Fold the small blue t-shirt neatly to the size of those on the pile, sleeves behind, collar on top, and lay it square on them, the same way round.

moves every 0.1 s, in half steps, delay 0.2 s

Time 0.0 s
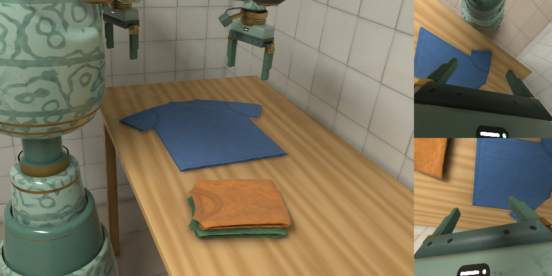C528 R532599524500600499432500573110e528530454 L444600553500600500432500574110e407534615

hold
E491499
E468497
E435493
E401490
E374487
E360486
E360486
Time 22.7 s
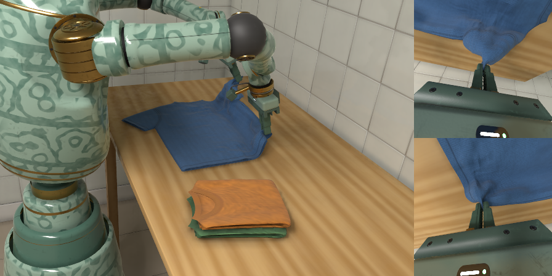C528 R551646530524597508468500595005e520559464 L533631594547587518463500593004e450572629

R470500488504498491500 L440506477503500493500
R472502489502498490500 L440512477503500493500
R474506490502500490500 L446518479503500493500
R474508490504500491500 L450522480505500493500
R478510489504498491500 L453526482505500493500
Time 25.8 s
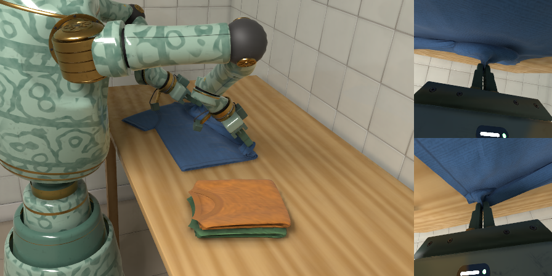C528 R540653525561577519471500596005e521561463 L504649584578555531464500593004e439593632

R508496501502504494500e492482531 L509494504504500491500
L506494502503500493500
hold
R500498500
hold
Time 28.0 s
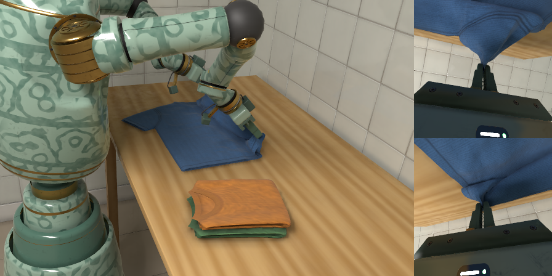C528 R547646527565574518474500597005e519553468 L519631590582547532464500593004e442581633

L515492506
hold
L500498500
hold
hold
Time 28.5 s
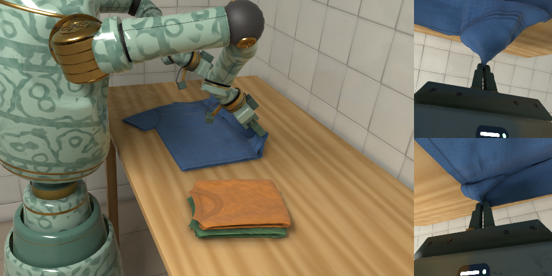C528 R548646528565574518474500596005e519553468 L524629591582547532464500593004e442579633

hold
hold
R497498501
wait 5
R504500500499500502500 L511498504499500502500
R510500502 L524498509498500506500e510484495
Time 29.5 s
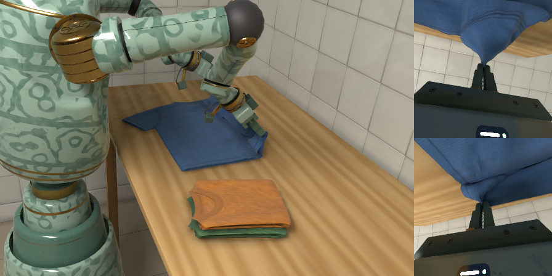C528 R548646528565574518474500596005e519553468 L524629592582547532464500593004e442579633

R513500505499500504500 L530498512498500506500e513480494
R513500505 L530500512498500506500
R513500505499500502500 L529500513498500506500
R513500505499500502500 L528500511497500507500
R511502504499500504500 L526502510497500507500
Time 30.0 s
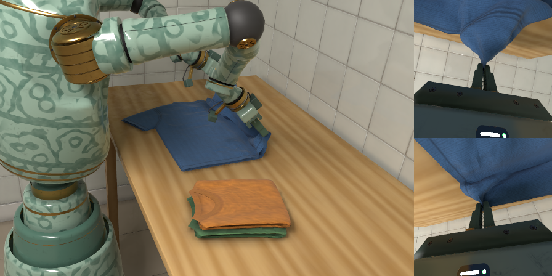C528 R551646529564575517474500597005e519554468 L530629594580551532463500593004e445576632

R509504504499500504500 L524504509498500506500
R509506504500500504500 L524508509498500506500
R509506504500500504500 L519508507496500505500
R504504501 L504506501
R494502498 L485506494e497500501
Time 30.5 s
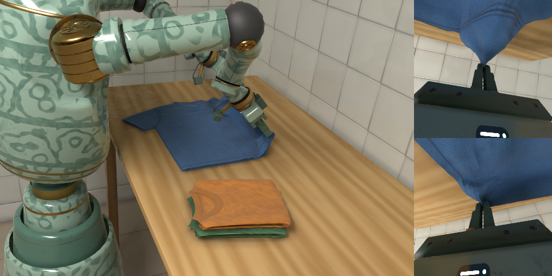C528 R554647530561577517474500597005e519555468 L537630597577556531463500593004e447575630

R489502496 L474510490501500498500e495504502
R489502496499500497500 L470510488501500496500
R489504496 L468514488503500497500
R487506495501500498500 L466516487503500497500
R485506494 L465516486501500496500
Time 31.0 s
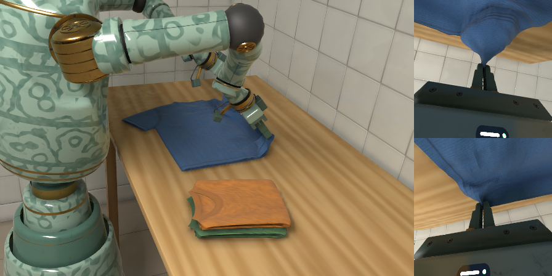C528 R553648530561578516474500597005e519556468 L534633595577556530463500593004e446576631

R486506492501500498500 L465518486501500496500
R485504494 L463518486501500496500e492516503
R485506494501500498500 L463520486501500496500
R485506494501500496500 L463520486501500496500
R485506494 L463522486503500497500
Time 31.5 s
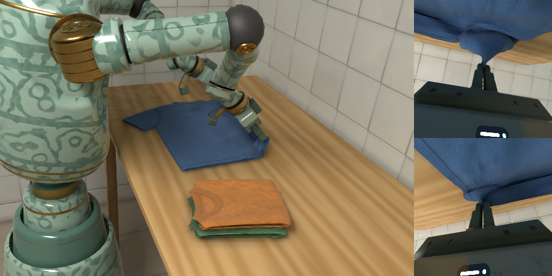C528 R550650529562577517474500596005e519556468 L525637592579553531464500593004e444581632

R485504494 L463522486503500497500
R485506494501500498500 L463522486501500496500
R485506494 L465522486501500496500e494524498
R487506495499500497500 L466522487501500496500e498520495
R487506495 L471520487501500496500e495524496
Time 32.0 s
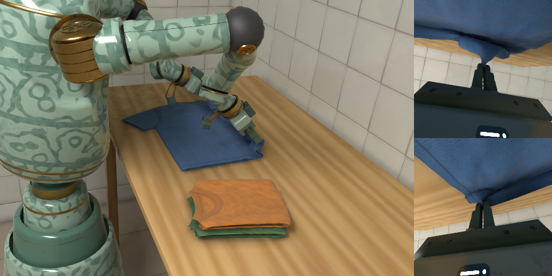C528 R546652527563575518474500596005e520558469 L514644588581550531464500593004e441589632

R489504496501500498500 L472520489e491526495
R489504496501500498500e498498510 L474518490501500498500e493524495
R491504496501500498500e496494516 L476516491e493520495
L485510494501500498500
hold
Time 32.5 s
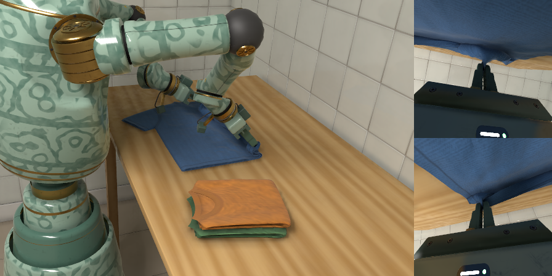C528 R543653526565574518474500596005e519558471 L507649585582548532464500593004e439595631

hold
hold
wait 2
R493500495500502500500 L494500498
R490502494499504502500 L490500498
R486502492499506504500 L486500499
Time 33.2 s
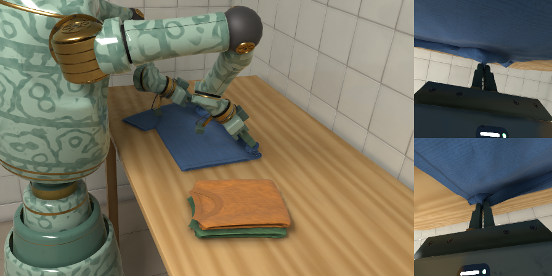C528 R542653526565574518474500596005e519557471 L505650584582547532464500593004e439596631

R485502494499506504500 L486500497
R487502495499504502500 L486502497
R490502494499504502500 L488500498
R493502495 L492500499
hold
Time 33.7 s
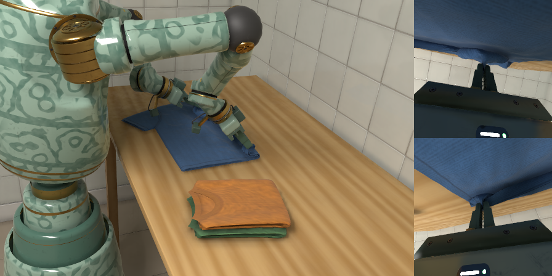C528 R539654524564576515478500597005e519557472 L502650584582547532464501593004e437597631

R498500499
hold
R499498497500500500504 L498498499502500501505
R500498496499500502500 L496498500
R498498493500500504509 L493498502500500500508
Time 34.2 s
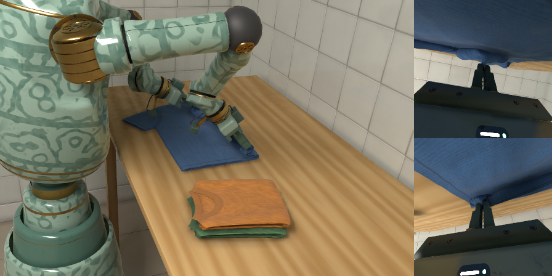C528 R538655524564576514479500598006e519558472 L501651584582547532464500593004e437598631

R497500492 L492500503
R497500490499500502508 L492500505500500500508
R497500490499500502500 L492498505
R497498492499500504508 L492496505500500500508
R493492491497500507500 L489492502497500507500e498484506
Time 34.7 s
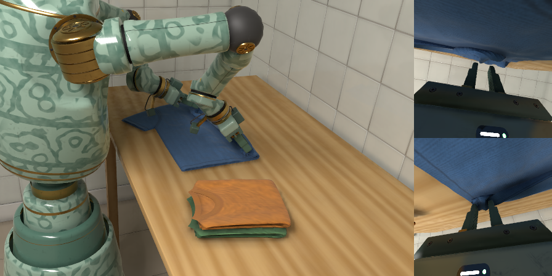C528 R538655522562578513479500598024e519557470 L500650585582547532464500593024e435598632

R487486490498498512508 L484486498494500515508e498476510
R485482490497498514500 L480482496493500517500e498476512
R485482490497498514500 L480482496493500517500
R486482492498496512500 L487484499493500517500
R490482494498496510500 L494486500491500518500
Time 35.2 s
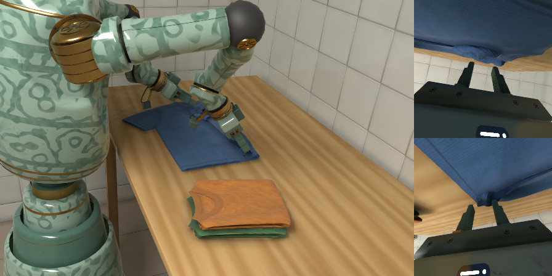C528 R535652519554583512478500598040e519554466 L496648585577556530464500593040e434594634

R490484494496496509500 L494488500490500520500
R488482493496498509500e498490482 L494488500492500521500
R486482492496498509500e500492472 L491488501491500522500
R484482492496496511500e501494470 L489486500491500524500
R479484488496496511500 L484486498490500526500
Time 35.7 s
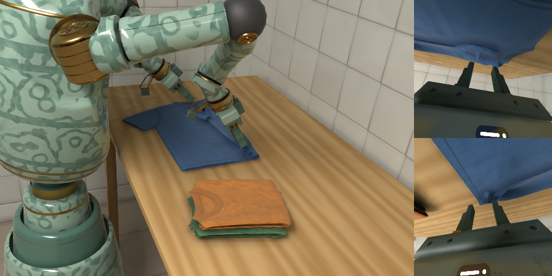C528 R532647518545588511475501597040e519549460 L494644585564572525464500593040e433585637

R475486488498496512500 L479490498489500528500
R475482488498496512500e499490476 L479488498487500527500
R471484487495496513500e502504468 L474490496488498530500
R470486484495496513500 L470492495488500530500
R468488483495496513500 L469490492489500528500
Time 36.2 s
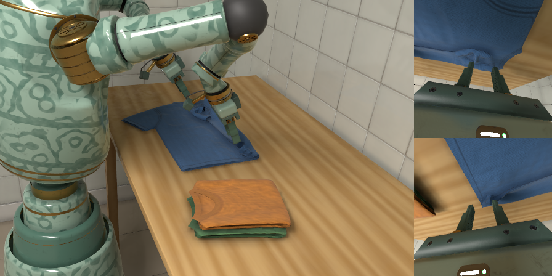C528 R525643515535593510471501596040e518548453 L488642585544588517463500593040e432577639

R463492484495494513500 L464494493487500527500
R463492484497494514500 L464494493489500528500
R462496483498496512500 L462496492489500528500
R462498481496498511500 L461496489490500526500
R462498481496496511500 L461498491491500524500
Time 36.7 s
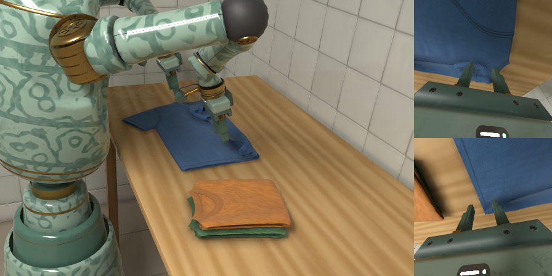C528 R517641511524597508467500594040e518546449 L481640583523597509464500593040e431573640

R463498484496496511500 L462500492491500522500
R465500484496498509500 L464500493492500521500
R469500486497498507500 L469500492493500517500
R481500493 L481500495496500509500
hold
